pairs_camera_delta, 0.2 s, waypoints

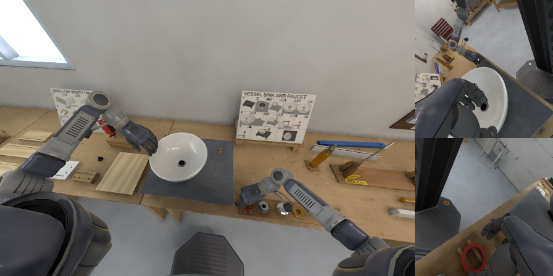R 198 328 687, 0 65 76, -96 21 -18, 69, tips 15 5 124, 24 88 125, 7 89 125, -10 41 66, -21 39 59. L -269 56 593, 0 65 76, -94 -26 22, 45, tips 15 -17 124, 21 -76 125, 4 -77 125, -13 -77 122, -27 -79 109. Base. Camera 1539, 0 -65 -76

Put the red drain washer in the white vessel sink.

R: position x=+1 y=+0 z=+0 grip=-1 thumb thumb_x=+0 thumb_y=+0 thumb_z=+0 index index_x=+0 index_y=+0 index_z=+0 middle middle_x=+0 middle_y=+0 middle_z=+0 ring ring_x=+0 ring_y=+0 ring_z=+0 little little_x=+0 little_y=+0 little_z=+0 | L: position x=+0 y=+0 z=+0 grip=+1 thumb thumb_x=+0 thumb_y=+0 thumb_z=+0 index index_x=+0 index_y=-1 index_z=+0 middle middle_x=+0 middle_y=+0 middle_z=+0 ring ring_x=+0 ring_y=+0 ring_z=-1 little little_x=+0 little_y=+0 little_z=-1 | base forward=+0 left=+0 turn_left=+0.0
